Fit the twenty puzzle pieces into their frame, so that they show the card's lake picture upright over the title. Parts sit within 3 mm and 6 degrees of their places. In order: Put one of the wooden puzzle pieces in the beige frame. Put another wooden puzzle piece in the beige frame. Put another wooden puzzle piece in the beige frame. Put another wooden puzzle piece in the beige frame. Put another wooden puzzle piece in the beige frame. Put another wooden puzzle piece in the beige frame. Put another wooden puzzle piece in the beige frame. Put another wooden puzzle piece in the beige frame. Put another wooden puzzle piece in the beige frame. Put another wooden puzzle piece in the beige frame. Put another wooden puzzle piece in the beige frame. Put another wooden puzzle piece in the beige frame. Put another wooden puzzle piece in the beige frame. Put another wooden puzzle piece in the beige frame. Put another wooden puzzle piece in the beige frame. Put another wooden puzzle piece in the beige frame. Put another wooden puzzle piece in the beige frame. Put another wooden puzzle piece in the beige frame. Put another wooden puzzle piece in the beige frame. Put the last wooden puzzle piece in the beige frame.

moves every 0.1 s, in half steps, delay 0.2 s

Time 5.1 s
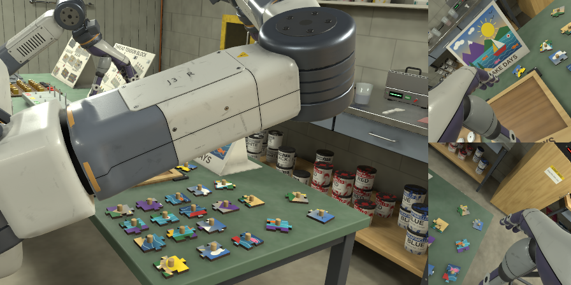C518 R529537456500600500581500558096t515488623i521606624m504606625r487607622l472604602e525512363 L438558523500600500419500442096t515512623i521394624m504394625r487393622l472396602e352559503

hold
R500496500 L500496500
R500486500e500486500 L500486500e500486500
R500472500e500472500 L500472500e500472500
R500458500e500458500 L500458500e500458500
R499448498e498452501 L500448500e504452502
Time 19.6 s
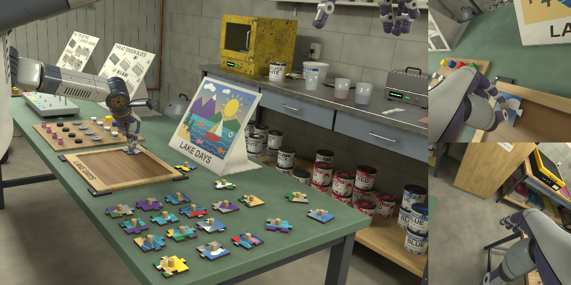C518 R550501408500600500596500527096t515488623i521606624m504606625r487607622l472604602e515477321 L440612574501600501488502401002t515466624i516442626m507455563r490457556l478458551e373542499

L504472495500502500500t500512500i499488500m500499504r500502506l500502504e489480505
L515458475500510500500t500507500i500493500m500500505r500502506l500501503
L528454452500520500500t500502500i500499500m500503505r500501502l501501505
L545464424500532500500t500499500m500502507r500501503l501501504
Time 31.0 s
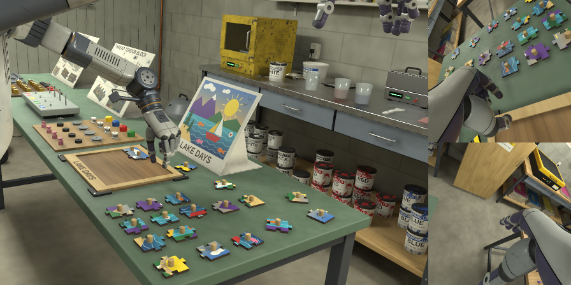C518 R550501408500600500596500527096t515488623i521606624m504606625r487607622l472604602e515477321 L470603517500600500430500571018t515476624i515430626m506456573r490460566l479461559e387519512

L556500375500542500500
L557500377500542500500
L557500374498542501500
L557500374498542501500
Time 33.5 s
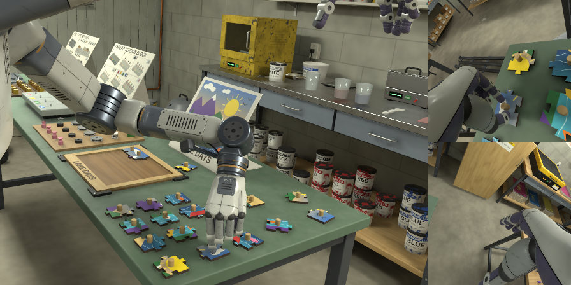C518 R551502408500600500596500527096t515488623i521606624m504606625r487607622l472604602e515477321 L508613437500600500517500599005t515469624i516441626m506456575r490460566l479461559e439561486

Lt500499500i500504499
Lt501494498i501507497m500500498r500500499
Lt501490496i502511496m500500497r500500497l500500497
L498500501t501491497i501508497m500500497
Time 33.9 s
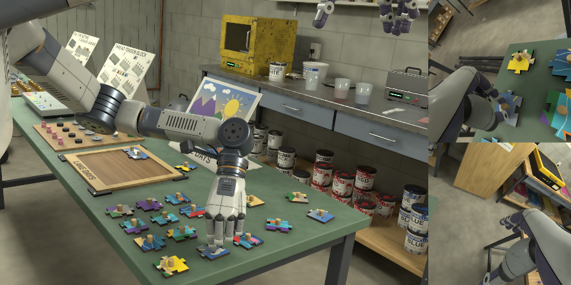C518 R550501408500600500596500527096t515488623i521606624m504606625r487607622l472604602e515477321 L507613437500600499517500599002t515468625i516444626m506456575r490460566l479461559e439561486

L498484501t501495499i501504499m500500497r500500497
L497468507500498500500m500500497r500500497l501499498
L489452527500490500500m500500497
L477450552500480500500m500500497r500499498l500499498
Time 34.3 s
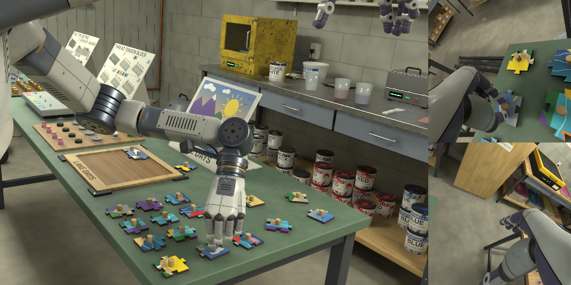C518 R551502408500600500596500527096t515488623i521606624m504606625r487607622l472604602e515477321 L507612437500600500516500599002t515467624i516444626m506456570r490460562l479461556e438560487

L464462582500470500500
L454480604500462500500
L450494616500458500500i500506498r500499499
L449498617500458500500
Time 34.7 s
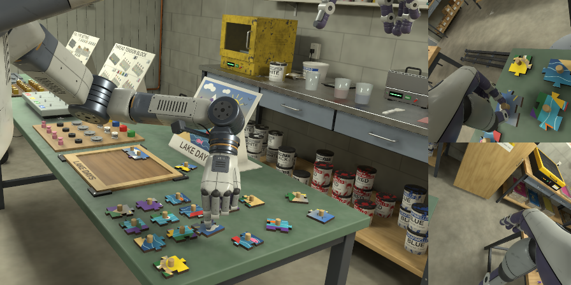C518 R551502408500600500596500527096t515488623i521606624m504606625r487607622l472604602e515477321 L502603450501600500500500600002t515467624i517444626m506456567r490459560l478459554e425554497

L450500616500458500500
L449500617500456500500i501505498
L450500616500456500500e417432535
L449500617500458500500
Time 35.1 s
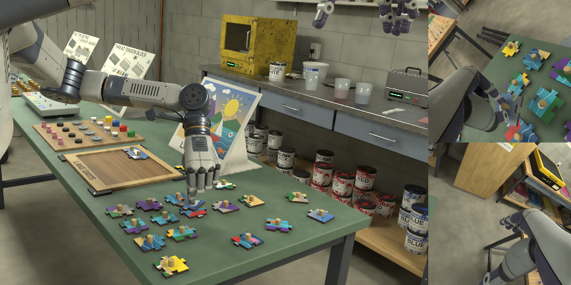C518 R550502408500600500596500527096t515488623i521606624m504606625r487607622l472604602e515477321 L491603473501600500471500596002t515467624i516444626m506456567r490459559l478459554e405545505

L450500616500458500500
L450502619500456500500
L450500616500456500500
L449500617500456500500
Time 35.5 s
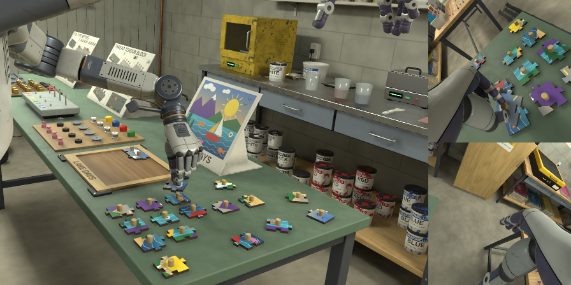C518 R550502408500600500596500527096t515488623i521606624m504606625r487607622l472604602e515477321 L481603497501600500443501582002t515467624i516444625m506456567r490459559l478459554e391530510

L449500617500458500500
L449500617501458502500
L450500619503456501500
L450502616502456499500
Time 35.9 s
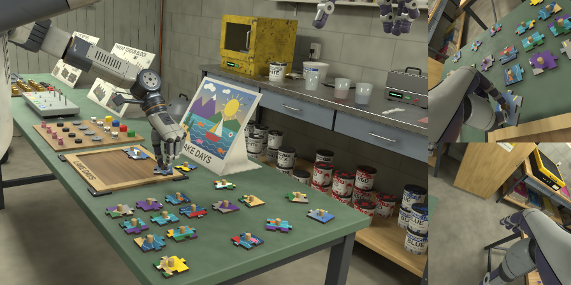C518 R550501408500600500596500527096t515488623i521606624m504606625r487607622l472604602e515477321 L470603520501600499421501562002t515467624i516444625m506456567r490459559l478459554e386515512

L450504616500458500500
L453508609500460500500
L462520586500468500500
L473532560501478502500t500493498i501506498m500500499
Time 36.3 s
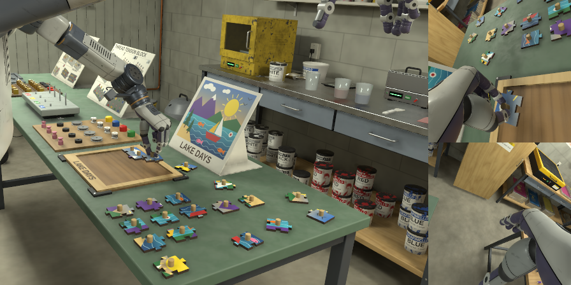C518 R551502408500600500596500527096t515488623i521606624m504606625r487607622l472604602e515477321 L461603541501600500408501539002t515467624i516444625m506456567r490459559l478459554e387509513

L487532528501488502500t500492498i501508498m500500498r499499498l500500499
L497526509t500493498i501506498m500500498l500499498
Lt501495499i501505499l500500499
Lm500500501r500500501l501500500
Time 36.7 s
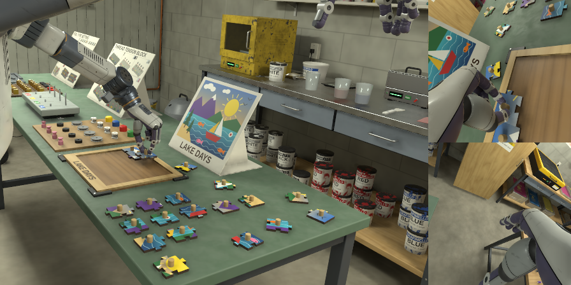C518 R550501408500600500596500527096t515488623i521606624m504606625r487607622l472604602e515477321 L455609554500600500402500522001t515467624i516444626m506456566r490458558l478459553e385519511

L500500500l501501501
hold
hold
L500502500499502496500e504502502
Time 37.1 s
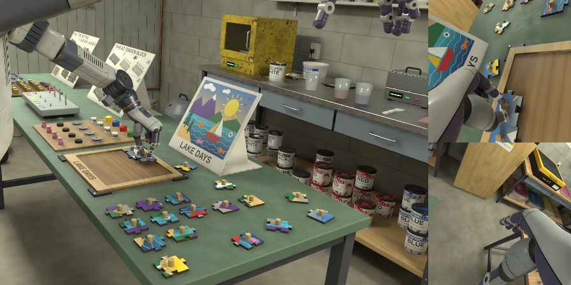C518 R550502408500600500596500527096t515488623i521606624m504606625r487607622l472604602e515477321 L455610554500600501402500522002t515467624i516444626m507456566r490458559l479460553e385520511

L501504502498504494500
L501506502
L500508500499502498500
L499510498
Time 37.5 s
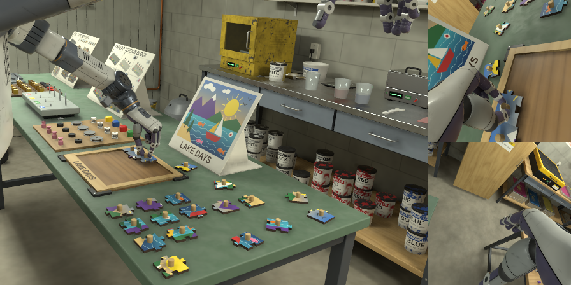C518 R550502408500600500596500527096t515488623i521606624m504606625r487607622l472604602e515477321 L455610554503600500403503523002t515467624i516444626m507456566r490458559l479460553e385522511

L500508500
L500506500
L500502500
hold
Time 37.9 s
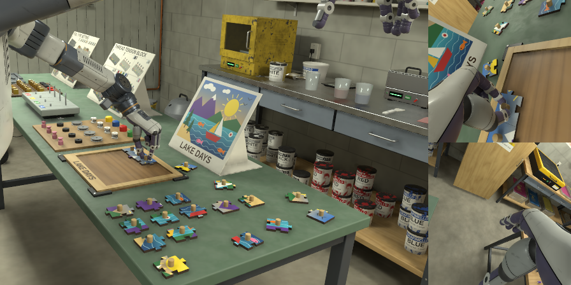C518 R550502408500600500596500527096t515488623i521606624m504606625r487607622l472604602e515477321 L455612554503600499403503524002t515467624i516444626m507456566r490458559l479460553e386524510

hold
Lt500497499i500503499
L500502500t500499500i500501500
Lt500502500i500498500
L500500500t500504500i500496500
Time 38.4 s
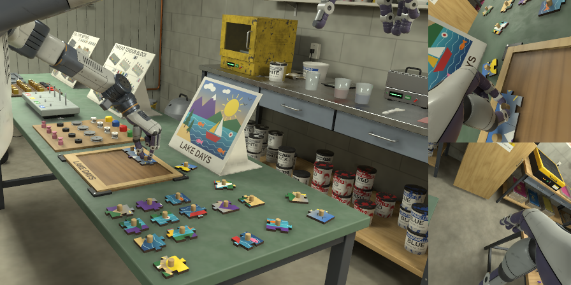C518 R550502408500600500596500527096t515488623i521606624m504606625r487607622l472604602e515477321 L455612554503600500403503524002t515467625i516444626m507456566r490458559l479460553e386524510

L501488502t500511500i499487499m500500502r500500502l500500502
L506472501t500513499i499487499r500500503l500501504
L522458497499494503500t500505500i499491500m500500502r500500503
L543456492499486503500t500499500i500498500m500500502l501501503
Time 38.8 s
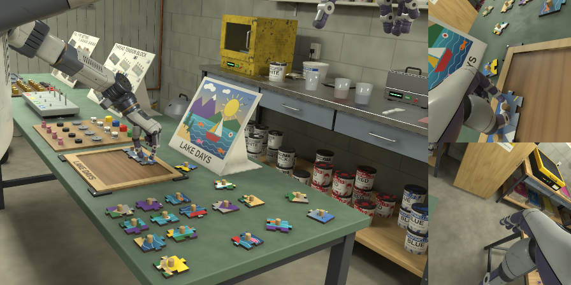C518 R551502408500600500596500527096t515488623i521606624m504606625r487607622l472604602e515477321 L455610554503600500403503524017t515477624i516433625m507456568r490458561l478460555e385522511

L567468488499478503500m500500502r500500502l500500502
L586482485499472503500i500501500m500500502r500500502l500500502
L596496485501470502500m500500502
L596504488501470502500m500500502r500501501
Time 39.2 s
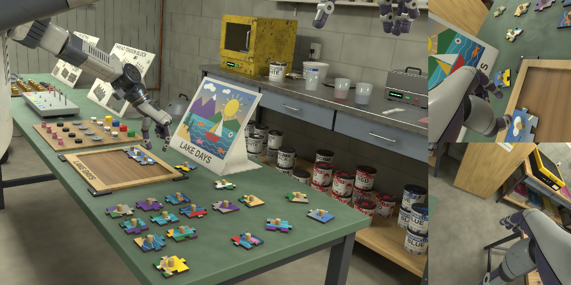C518 R550501407500600500596500527096t515488623i521606624m504606625r487607622l472604602e515477321 L467603552501600499401501510018t515476624i516430626m507456570r490458564l478461559e387520512

L581516488501474502500m500500502r500501501
L562524492500480500500m500500502
L534526494500488500500r500501501
L513520498m500500502
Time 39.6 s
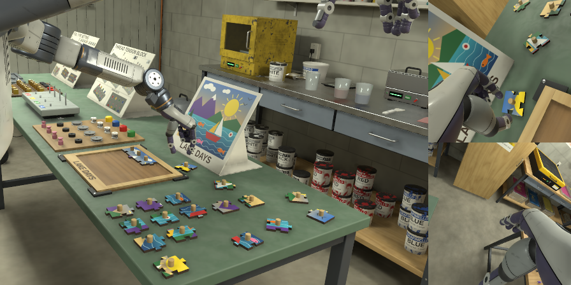C518 R551502408500600500596500527096t515488623i521606624m504606625r487607622l472604602e515477321 L483605550500600500400500494018t515476624i515430626m507456572r490459565l478461559e393527511

L502512499
hold
hold
hold
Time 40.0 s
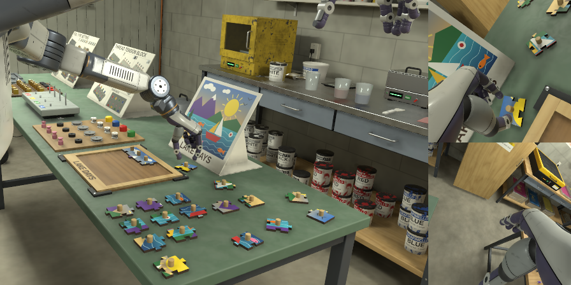C518 R550502408500600500596500527096t515488623i521606624m504606625r487607622l472604602e515477321 L486609550500600500400500490018t515476624i515430626m507456574r490460566l478461559e397532510

L498510501t500495500i500506500
L498520501502500499500
L498526501t500495500i500506500
L501522502t499496500i500507500
L501514502t499496500i500507500
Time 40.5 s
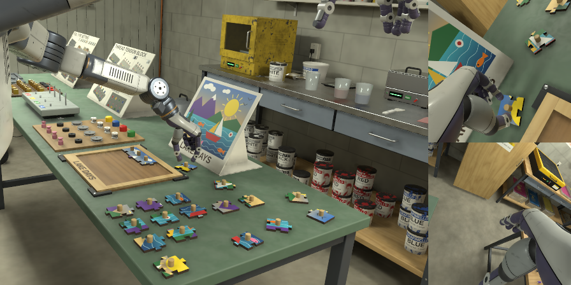C518 R551502408500600500596500527096t515488623i521606624m504606625r487607622l472604602e515477321 L485611550500600500400500490012t515472624i515435626m507456575r490460566l478461559e397533510

L500506500t500496500i501507500
Lt500495500i501507500
Lt500495500i501507499
Lt501496499i501506498m500500499
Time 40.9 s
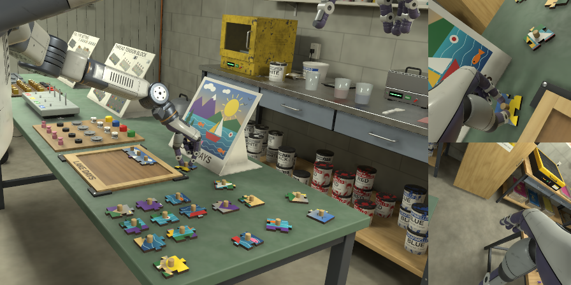C518 R551502408500600500596500527096t515488623i521606624m504606625r487607622l472604602e515477321 L486613550501600500400501490004t515468625i516442626m507456575r490460566l478461559e398535509

Lt501492497i502510496m500500497r500500498l501500498
Lt501488496i502513495r500500497
L499494498t501488496m500500497r500500497l501499497
L497476499t501487496i502513496m500500497r500500497
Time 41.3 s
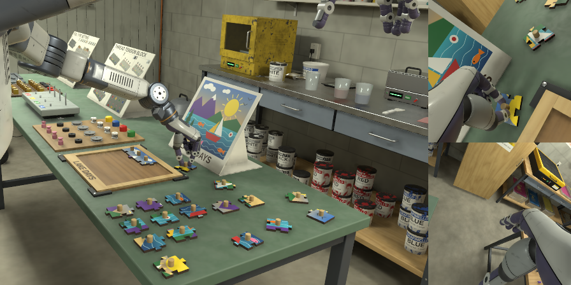C518 R550502408500600500596500527096t515488623i521606624m504606625r487607622l472604602e515477321 L486614550500600500400501490001t515467625i516445626m507456573r490460565l478461559e398535509

L483458497500508500500t501489497i502511496m500500497r500500497l501500498
L458448492500518500500t501493498i501508497m500500497r500500497l500500498
L430458482500532500500t501494499i501507498m500500497l500500498
L404474476499544498500t501493498i501508498m500500497r500499498l500499498
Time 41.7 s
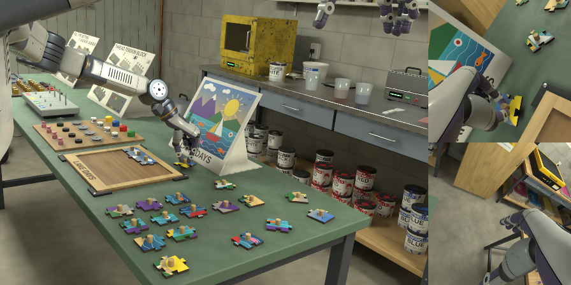C518 R551502408500600500596500527096t515488623i521606624m504606625r487607622l472604602e515477321 L483608550500600501400500494001t515466624i516445626m507456569r490460561l479460555e393529511

L405498475499544498500t501491498i502509497
L426520483499536498500t501490497i502511496m500499498r500499498l500499498e488454503
L456530489498522501500t501489497i502511496m500499498e498494501
L481530496498510501500t501490497i501510497r500499498
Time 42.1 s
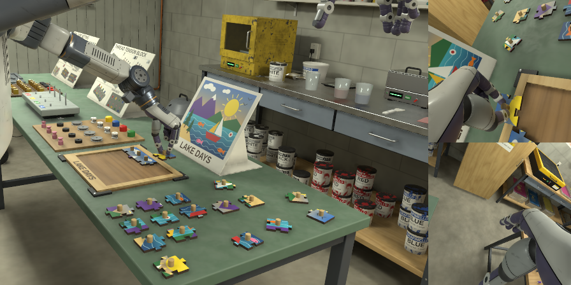C518 R550501408500600500596500527096t515488623i521606624m504606625r487607622l472604602e515477321 L468604546501600501402501518001t515467625i516445626m507456566r490459559l479459553e386517512

L492522498t501493498i501506498
L498510501m500501501r499499501l500500501
Lm500501502
Lr500500502
